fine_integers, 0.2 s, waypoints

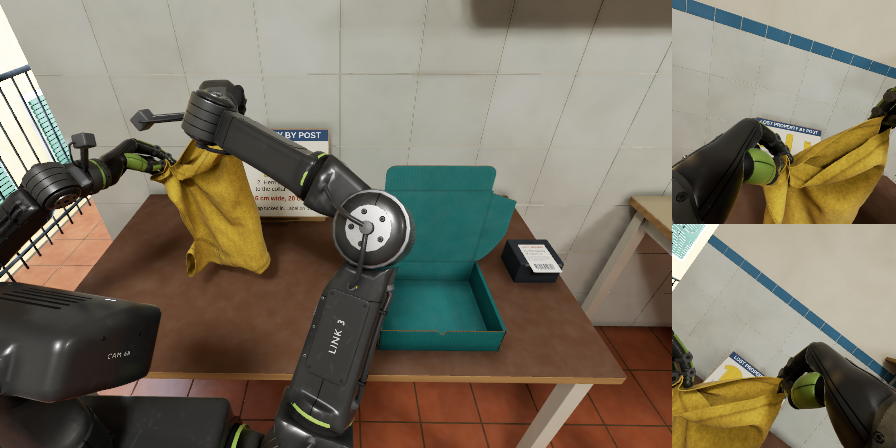R 574 -30 1294, 63 13 -77, 75 14 64, 0, tips 12 54 118, 21 53 125, 2 58 126, -12 49 122, -27 51 109. L 573 97 1199, 45 -74 -50, -89 -32 -32, 0, tips 8 -57 116, 21 -49 122, 3 -64 127, -13 -53 122, -27 -55 109. Base. Camera -139 -280 1572, 80 2 -60, 2 -100 -1
57405,-2985,129443,16611,20123,7352,0,1198,5409,11827,2097,5304,12479,186,5761,12615,-1222,4911,12179,-2722,5132,10919,57282,9744,119868,18865,-16042,13516,0,771,-5732,11610,2099,-4888,12235,255,-6413,12683,-1292,-5334,12208,-2734,-5510,10932,0,0,0

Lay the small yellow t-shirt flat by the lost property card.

57377,-2675,129671,16850,19875,7242,0,2066,7855,10032,1937,3166,11324,477,4271,11859,-1222,4905,12180,-2714,5128,10919,57220,9035,119018,18659,-14684,13622,0,1973,-7775,10244,1922,-3491,11448,448,-4677,11922,-1291,-5316,12200,-2729,-5506,10933,2,-26,-1
